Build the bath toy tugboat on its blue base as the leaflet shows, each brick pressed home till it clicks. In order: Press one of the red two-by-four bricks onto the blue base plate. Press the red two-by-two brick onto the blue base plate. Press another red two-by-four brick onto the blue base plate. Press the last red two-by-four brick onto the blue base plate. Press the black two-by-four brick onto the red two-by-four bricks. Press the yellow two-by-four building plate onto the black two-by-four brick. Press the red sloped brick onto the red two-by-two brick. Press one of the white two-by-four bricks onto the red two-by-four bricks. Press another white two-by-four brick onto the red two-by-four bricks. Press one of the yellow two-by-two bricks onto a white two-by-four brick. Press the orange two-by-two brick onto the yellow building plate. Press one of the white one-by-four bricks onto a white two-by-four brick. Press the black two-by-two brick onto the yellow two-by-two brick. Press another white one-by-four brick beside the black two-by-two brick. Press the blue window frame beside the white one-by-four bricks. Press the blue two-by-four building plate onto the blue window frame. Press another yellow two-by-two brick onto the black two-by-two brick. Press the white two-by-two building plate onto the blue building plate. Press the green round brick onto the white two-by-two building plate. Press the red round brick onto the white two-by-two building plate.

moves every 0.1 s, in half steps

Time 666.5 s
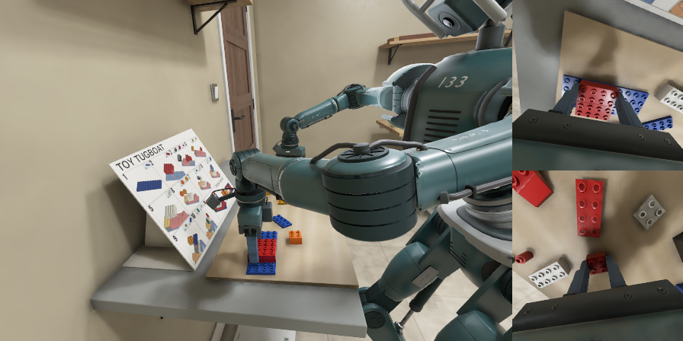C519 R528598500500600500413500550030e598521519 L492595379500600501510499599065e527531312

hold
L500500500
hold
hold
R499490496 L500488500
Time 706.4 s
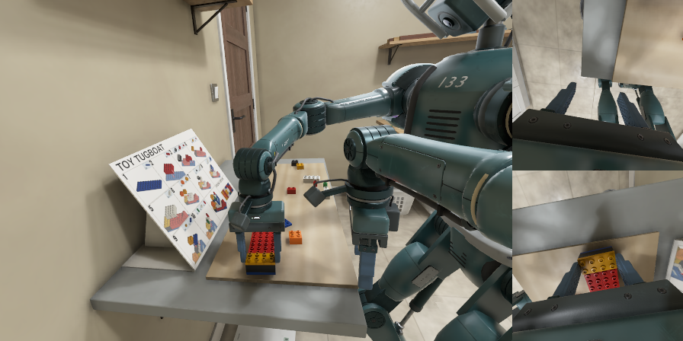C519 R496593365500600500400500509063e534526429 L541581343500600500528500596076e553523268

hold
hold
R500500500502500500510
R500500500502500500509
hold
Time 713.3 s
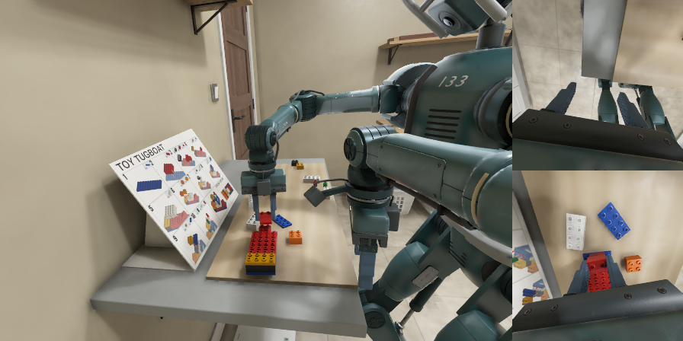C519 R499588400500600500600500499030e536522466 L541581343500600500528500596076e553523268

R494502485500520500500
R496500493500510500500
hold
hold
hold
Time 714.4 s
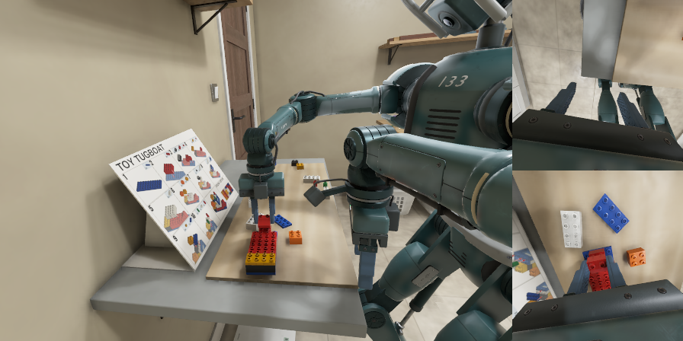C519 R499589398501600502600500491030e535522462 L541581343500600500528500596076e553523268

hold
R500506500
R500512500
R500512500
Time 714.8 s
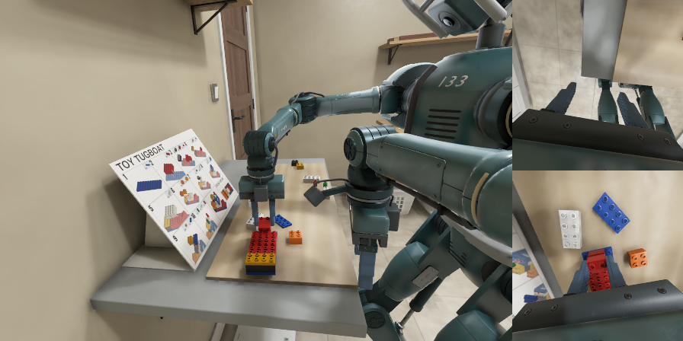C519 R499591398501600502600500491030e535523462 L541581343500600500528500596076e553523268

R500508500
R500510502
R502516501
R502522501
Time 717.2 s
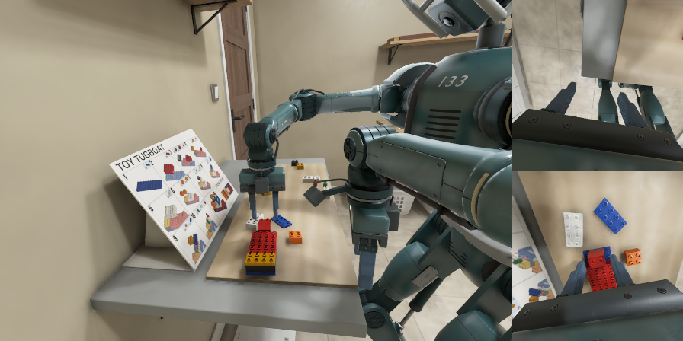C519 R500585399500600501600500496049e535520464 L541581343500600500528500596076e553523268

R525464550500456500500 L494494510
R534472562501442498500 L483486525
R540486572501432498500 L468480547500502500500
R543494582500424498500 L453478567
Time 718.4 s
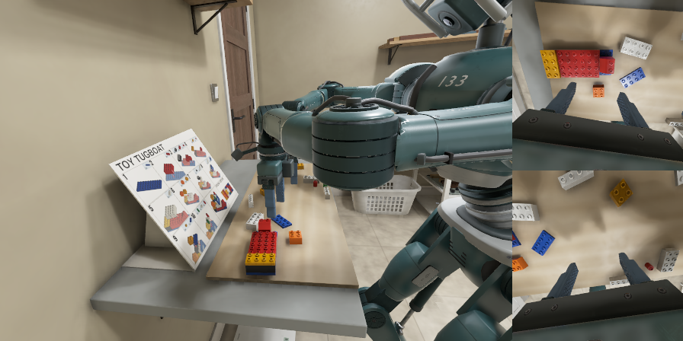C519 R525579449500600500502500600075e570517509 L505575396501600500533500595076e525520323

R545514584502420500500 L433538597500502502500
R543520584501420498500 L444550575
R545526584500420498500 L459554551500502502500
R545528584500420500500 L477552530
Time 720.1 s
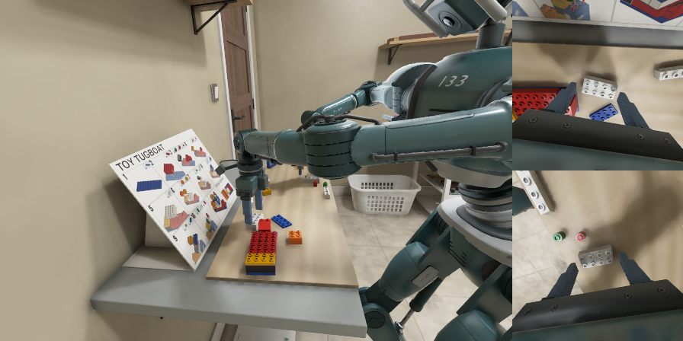C519 R547592490500600500403500526075e614520520 L491590415500600500534500594076e528528350

R500524500 L501520506
R500524500 L500528502
R500518500 L500524500
R500512500500500500476 L500512500500500500476
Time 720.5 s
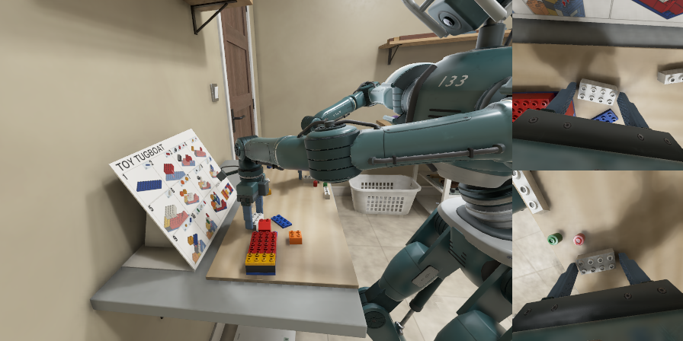C519 R547597490500600500403500525075e612520520 L491595416500600500535500594076e529531352

L500504500
hold
hold
hold
hold
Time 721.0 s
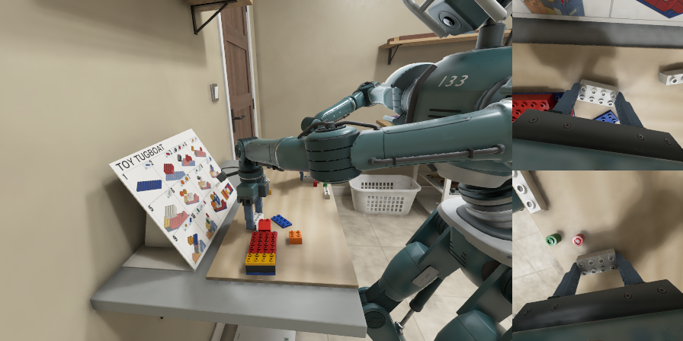C519 R547598490500600500403500525062e612520520 L491596416500600500535500594063e529531352

L500488500
L500474500
L500458498500498500500
L501448496500494500500
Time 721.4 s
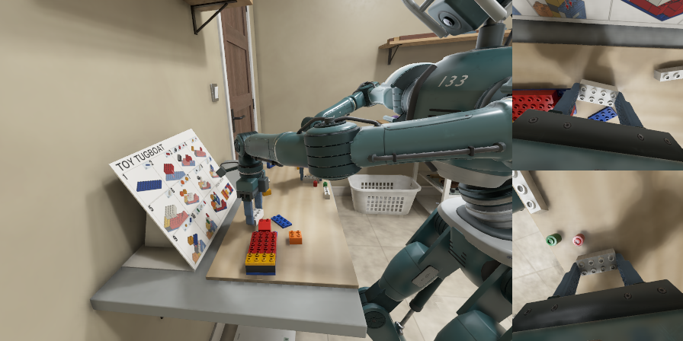C519 R547598490500600500403500525062e612520520 L492591416500600500534500594063e528528351

L502442489500484500500
L503446481500472500500
L503462468500454500500
L504480458500440502500
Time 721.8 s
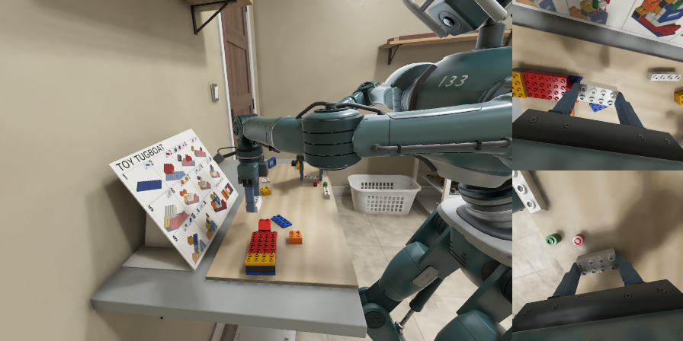C519 R547598490500600500403500525062e612520520 L492580412500600500513500599063e526523344

L507494451500430500500
L507498445500422500500
L507500443500420500500
L507502443500418500500
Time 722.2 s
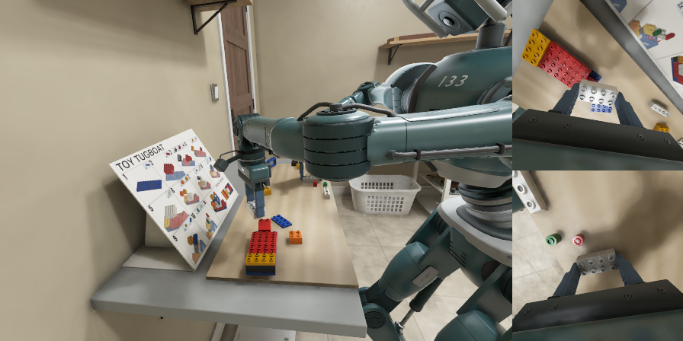C519 R547598490500600500403500525062e612520520 L493579400500600500459500591063e525522331

L509506442500418500500
L509510444500418502500
L507516445500420502500
L508520447500424500500
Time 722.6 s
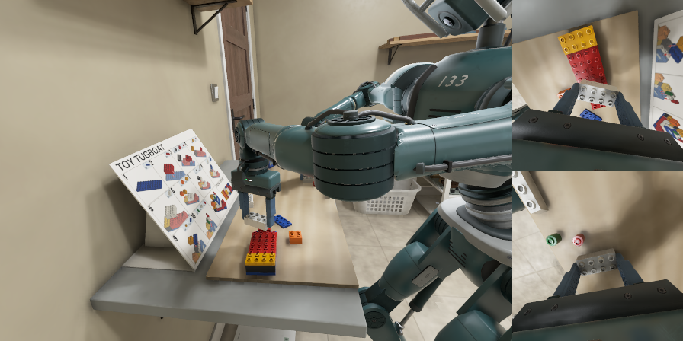C519 R547598490500600500403500525062e612520520 L495581388499600500414499551063e525524318

L507520453500434498500
L504518464500448500500
L503514477500464500500
L502510485500480500500
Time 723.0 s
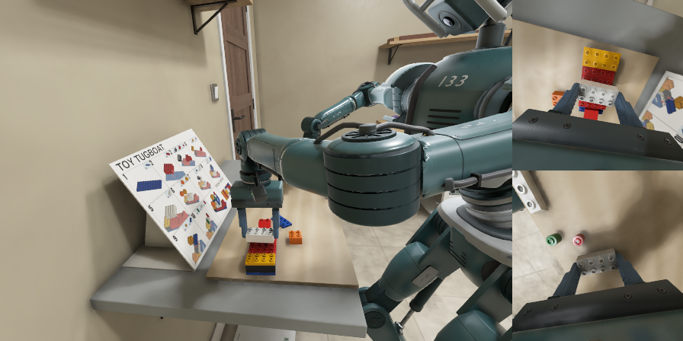C519 R547598490500600500403500525062e612520520 L496585380500600500401500513063e527526311

L502504493500490500500
hold
L500500500
hold
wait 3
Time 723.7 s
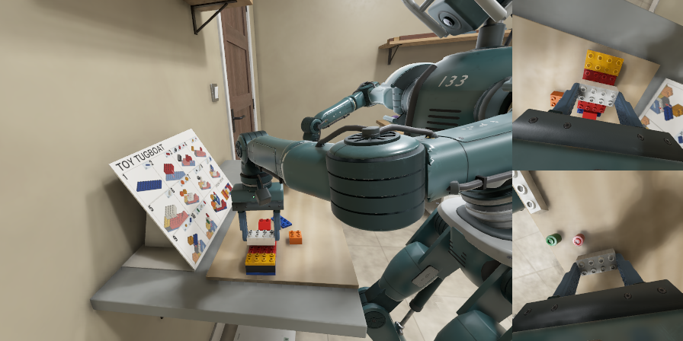C519 R547598490500600500403500525062e612520520 L496586379500600500400500509063e527526310

L500504500502502500500
L502508500504504499500
L502510500
L500512500
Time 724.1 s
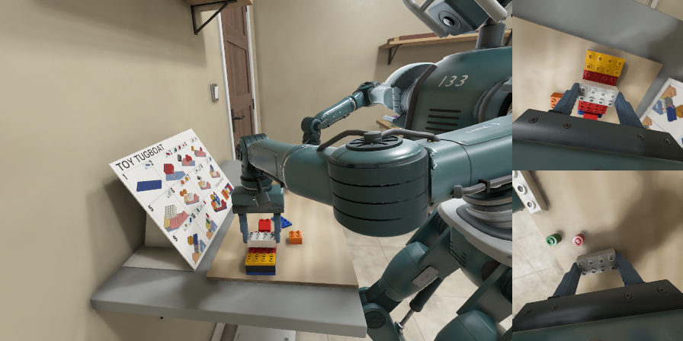C519 R547598490500600500403500525062e612520520 L496587379500600502401500511063e528527309

L500512500
L500510500
L501514498
L503520497
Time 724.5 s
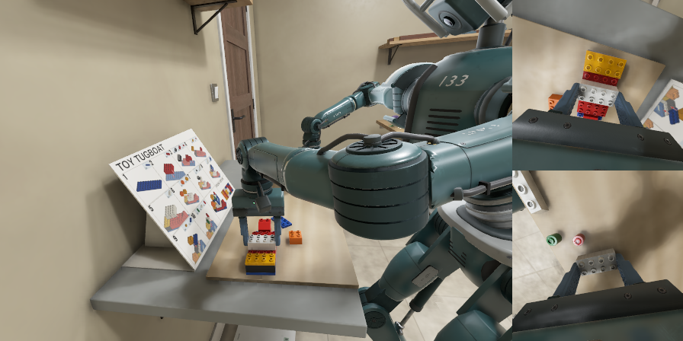C519 R547597490500600500403500525062e612520520 L496589379500600502401500510063e528528309

L505528497
L505534495
L505532495497502497500
L505528497
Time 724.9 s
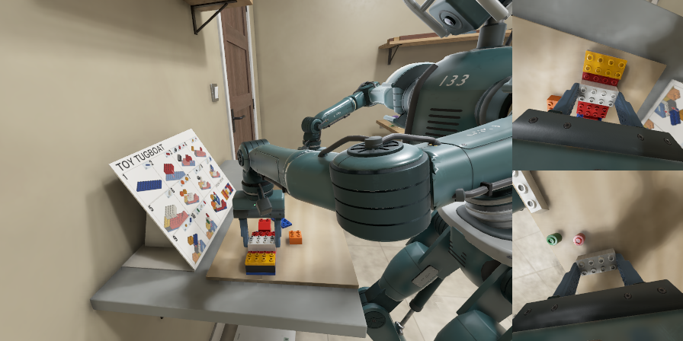C519 R547598490500600500403500525062e612520520 L496590379499600502401499511063e528529309

L503514497499500496500
L502500500500500498500
L500496500
hold
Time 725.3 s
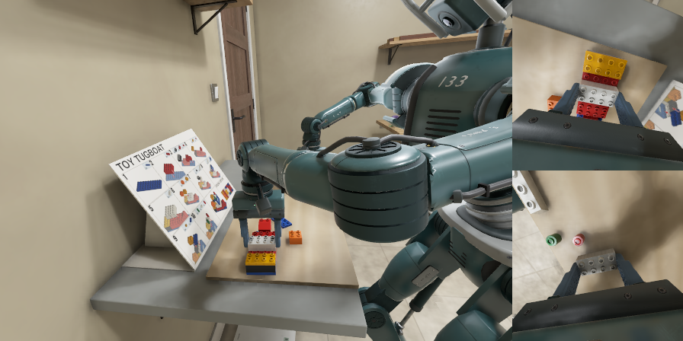C519 R547598490500600500403500525062e612520520 L496590378500600502401500511063e528529309

hold
hold
L500498500500500500510
L500498500500500500509
L500500500
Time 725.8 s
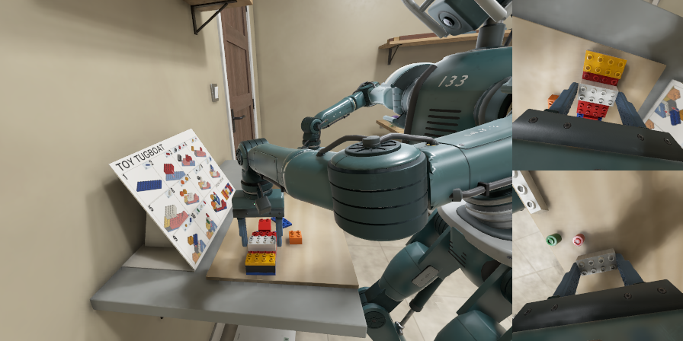C519 R547598490500600500403500525062e612520520 L496589379500600502401500511072e528528309

hold
hold
hold
R500492500 L500486500
R500480498 L502470500
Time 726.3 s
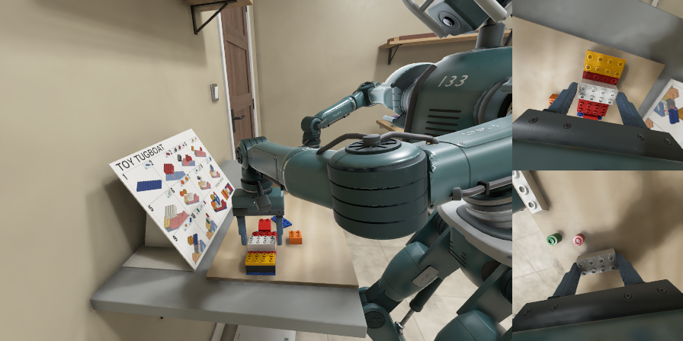C519 R547596490500600500403500525062e612520520 L496587378500600502401500511072e528528309

R495462489 L510458491
R488446476 L526454479502500500472
R478438452500498500500 L548462459500498500500
R466434430500496500500 L569480444
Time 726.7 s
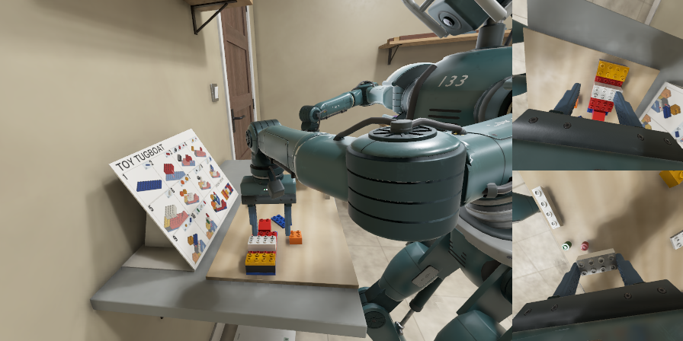C519 R544585482500600500403500524062e610520520 L504579372500600502400500510057e529524302

R454436406500494500500 L584492432498498500500
R446440388500494500500 L593498424
R441452377500494498500 L598504420498496499500
R438466373500494498500e358462448 L598506422e558494418
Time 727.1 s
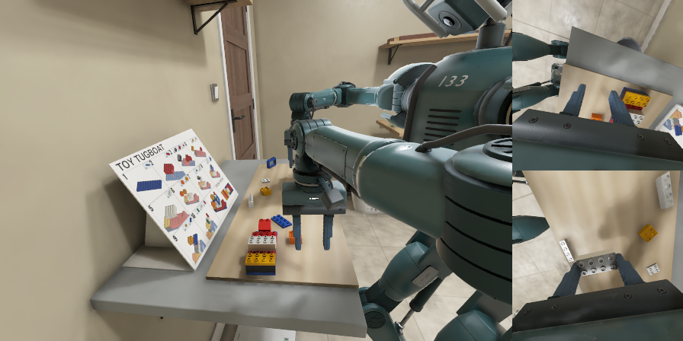C519 R532573458501600500402501520062e585519516 L524579356499600501400499508044e539523284

R438482373500494500500e367460436 L592508428
R438492373500494502500e376474421 L581508435500498498500
R439500371498494500500 L560508452
R438502371498494500500 L536506471498498499500
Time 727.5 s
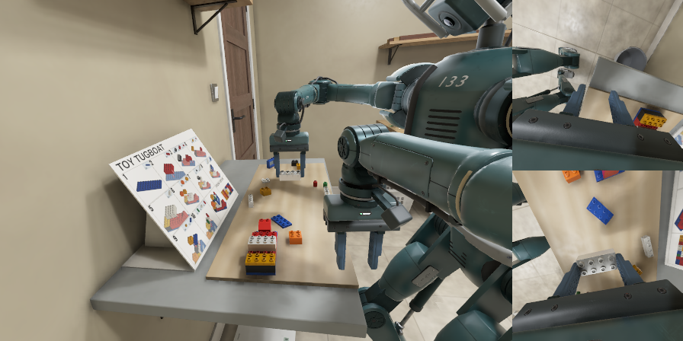C519 R519571430501600501401501516062e557513499 L539581344500600500400500507044e552523270

R438504373499494502500 L515502486
R438508373499492502500
R438520375498492500500
R442534380498494500500 L500500500
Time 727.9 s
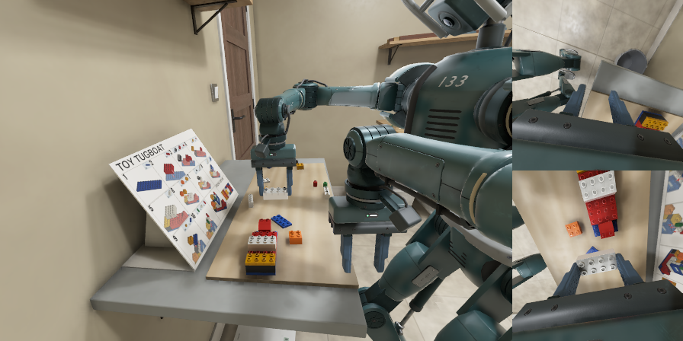C519 R506574403501600500401501511062e539514474 L540581342500600500400500506044e553523268

R450544399499496502500
R459552417499496502500
R470552446499496502500
R480550470
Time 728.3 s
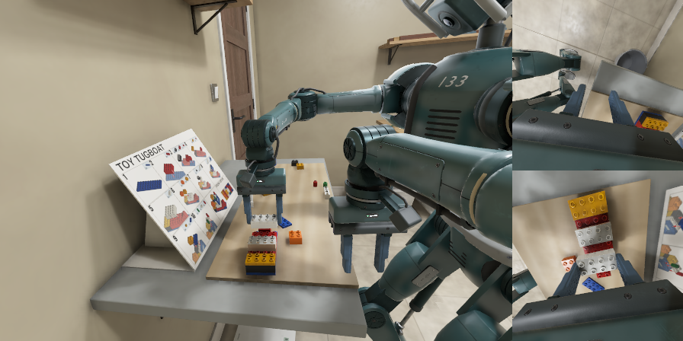C519 R498584387500600500400500508062e533520454 L541581342500600499400500506044e553523268

R491540488
R497526497
hold
hold
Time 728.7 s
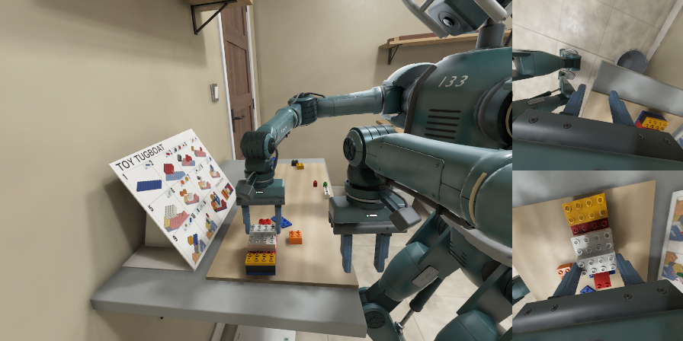C519 R498589386500600500400500508062e533523452 L541581342500600500400500506044e553523268

hold
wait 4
R499506496500502498500
R501510494498502499500
R501510496
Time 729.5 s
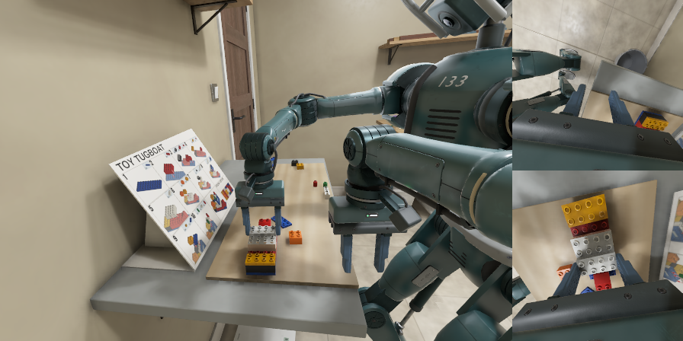C519 R498590385501600499400501509062e533524452 L540581342500600500400500506044e553523268

R500508500
R500514502
R502520501500502498500
R505528503501500498500
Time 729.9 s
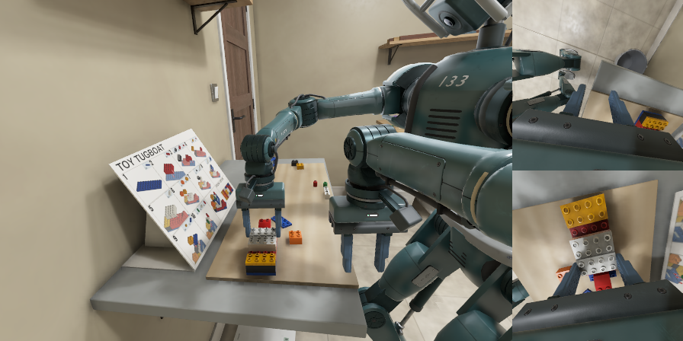C519 R498591385500600498400500510062e533525452 L541580342500600500400500506044e553523268

R505534505
R505532505
R505528505
R503514503
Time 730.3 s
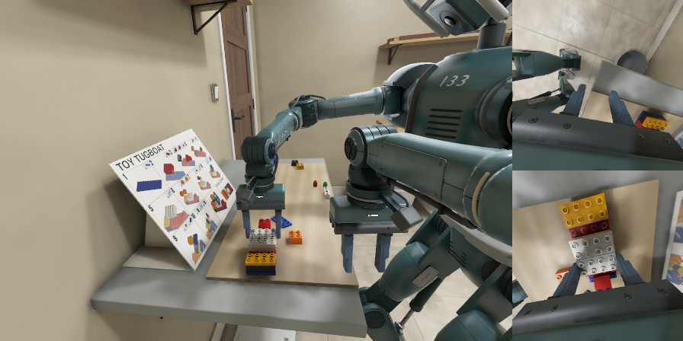C519 R498592385500600498400500509062e533525452 L541581342500600500400500506044e553523268

R500502500501500498500
R500498500
hold
hold
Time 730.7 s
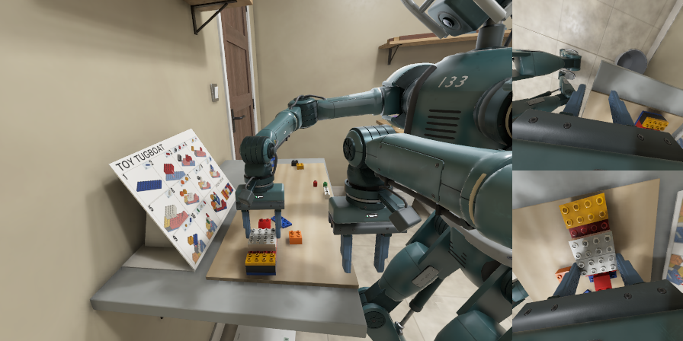C519 R498592385501600499400501509062e533525451 L541581342500600500400500506044e553523268

hold
R500500500500500500510
R500500500500500500509
hold
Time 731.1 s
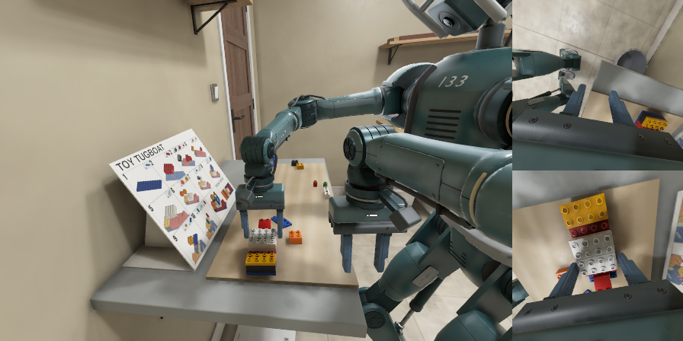C519 R498591385501600499400501509071e533525451 L540581342500600500400500506044e553523268

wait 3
R500494500
R500486500
R501474504
R502466510500500500472e502474516
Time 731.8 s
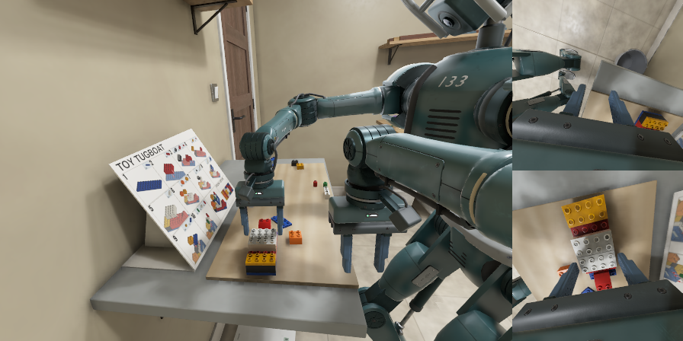C519 R498588386501600499400501509071e533523452 L540581342500600500400500506044e553523268

R509462527
R516462548
R523466577
R531474602
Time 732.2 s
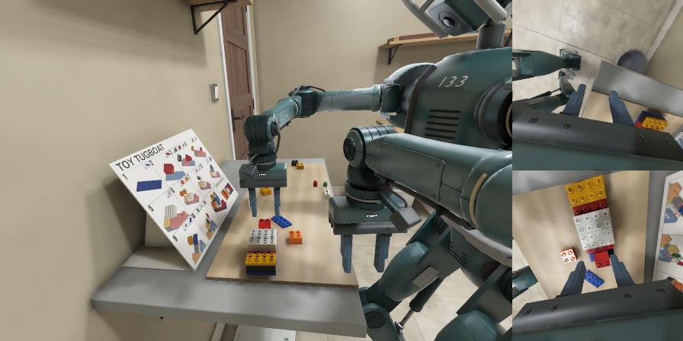C519 R501580396500600499400500509043e535518463 L540581342500600500400500506044e553523268

R536486621
R541494632500498500500
R542500636
R542502636
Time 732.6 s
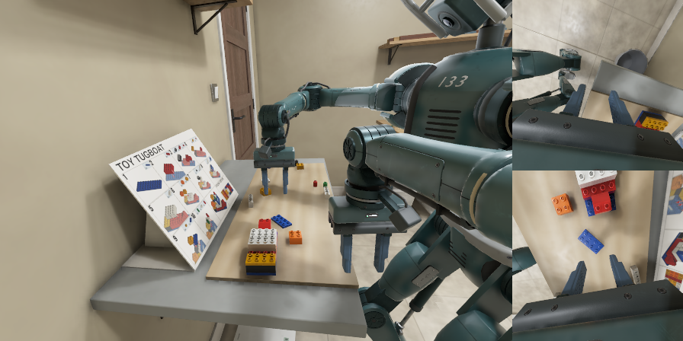C519 R509578423500600498400500509043e548517489 L540581342500600500400500506044e553523268

R542502638
R543502640e600496589
R542500638502498500500
R540500636
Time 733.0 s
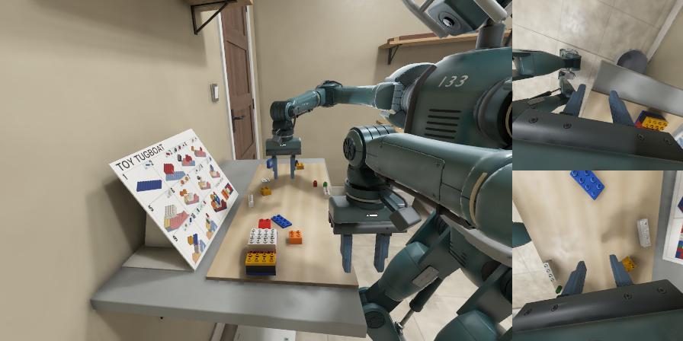C519 R518578453499600499400500508043e569516509 L540581342500600500400500506044e553523268

R542504636
R542508638501498498500
R542514636
R540520636
